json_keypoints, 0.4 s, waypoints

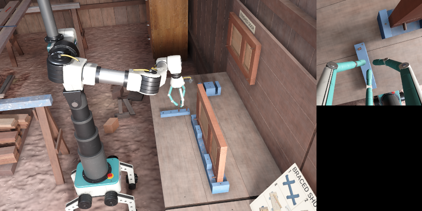R 582 67 857, 8 -1 -100, -70 -71 -5, 21, tips 0 -17 200, 15 9 199, -15 8 200. Base. Camera 379 -1345 1972, 4 79 -62, 99 -9 -5
{"arm": {"points": [572.7, 67.4, 976.4, 597.1, 81.3, 857.9, 567.9, 52.0, 855.7], "thumb": [0.0, -17.2, 199.6], "index": [14.8, 8.6, 199.1], "middle": [-14.8, 8.4, 199.6]}, "base": [0.0, 0.0, 0.000]}

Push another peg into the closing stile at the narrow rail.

{"arm": {"points": [581.1, 90.2, 952.8, 594.6, 104.7, 832.7, 566.4, 74.9, 832.9], "thumb": [0.0, -16.8, 199.6], "index": [14.1, 8.2, 199.0], "middle": [-14.6, 8.2, 199.5]}}
